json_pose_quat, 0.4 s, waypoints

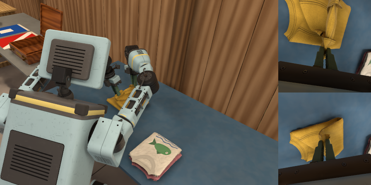R 602 -185 114, -26 -18 -95, -41 -87 28, 7. L 474 -123 115, 5 -33 -94, -46 -85 27, 7. Base. Camera -491 -528 872, 78 22 -58, 29 -96 3
{"right": {"position": [0.602, -0.185, 0.114], "rotation": [0.118, 0.961, -0.224, -0.110], "gripper": 0.007}, "left": {"position": [0.474, -0.123, 0.115], "rotation": [0.157, 0.959, -0.229, 0.062], "gripper": 0.007}, "base": [0.000, 0.000, 0.000]}

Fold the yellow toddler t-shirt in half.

{"right": {"position": [0.594, -0.202, 0.114], "rotation": [0.118, 0.961, -0.224, -0.111], "gripper": 0.005}, "left": {"position": [0.467, -0.139, 0.116], "rotation": [0.157, 0.959, -0.229, 0.063], "gripper": 0.006}, "base": [0.008, 0.017, 0.000]}
